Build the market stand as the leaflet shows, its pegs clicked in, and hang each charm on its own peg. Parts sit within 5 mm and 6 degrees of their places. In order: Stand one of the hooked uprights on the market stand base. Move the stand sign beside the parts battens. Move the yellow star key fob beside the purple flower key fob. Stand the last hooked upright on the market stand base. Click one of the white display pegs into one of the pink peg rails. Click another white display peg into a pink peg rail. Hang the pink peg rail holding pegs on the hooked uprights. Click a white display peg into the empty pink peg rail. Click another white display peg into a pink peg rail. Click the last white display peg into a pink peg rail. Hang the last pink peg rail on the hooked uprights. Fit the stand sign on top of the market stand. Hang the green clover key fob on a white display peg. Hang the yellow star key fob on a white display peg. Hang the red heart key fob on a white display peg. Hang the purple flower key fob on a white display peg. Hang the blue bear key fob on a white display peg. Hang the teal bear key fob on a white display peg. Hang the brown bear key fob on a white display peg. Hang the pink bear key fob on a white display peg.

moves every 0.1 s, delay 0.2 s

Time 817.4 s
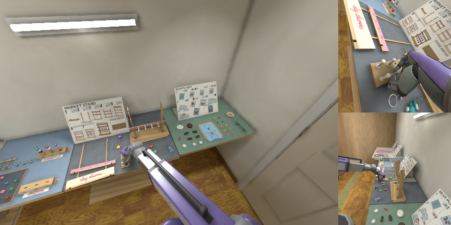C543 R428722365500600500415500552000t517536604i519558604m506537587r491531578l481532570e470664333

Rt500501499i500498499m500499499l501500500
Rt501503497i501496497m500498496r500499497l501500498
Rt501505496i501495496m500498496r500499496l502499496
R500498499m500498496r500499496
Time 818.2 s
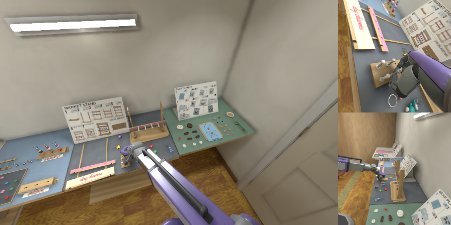C543 R428721365500600500415500552000t518538603i519555603m506534582r492530574l483531566e470663333

R484472503505502499500m500499496r500499496l500499496
R474471500505502500500m500499496r500499496
R464474496504500500500m500499496r500499496l500500498
R456481491m500500496r500500496
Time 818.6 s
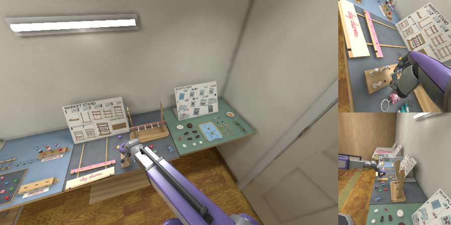C543 R423711367501600505416498554000t517538604i519554603m507532576r492529569l483530559e464654332

R449487486501498501500
R447495482499498501500m500500497r500500497l501501499
R445500481498497501500
R445506480497497501500
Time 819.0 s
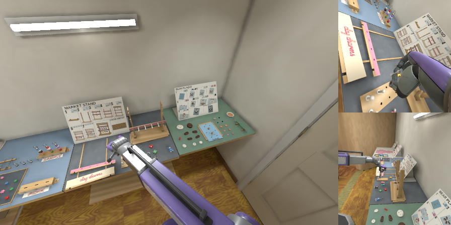C543 R408705364501600507416497554000t517538604i519554603m507532572r492528566l483530558e452650330

R446510480497497501500
R447513480497499501500
R447516481497500501500
R449517482
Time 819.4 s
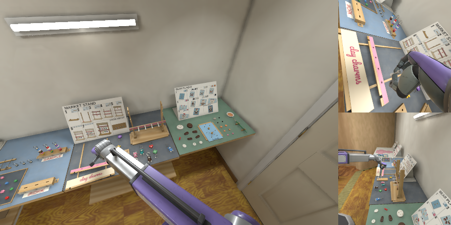C543 R387706357501600504414498551000t517538604i519554603m507532570r492528565l483531556e433651327

R452518484498501501500
R458517487
R467515491499502501500
R478510493
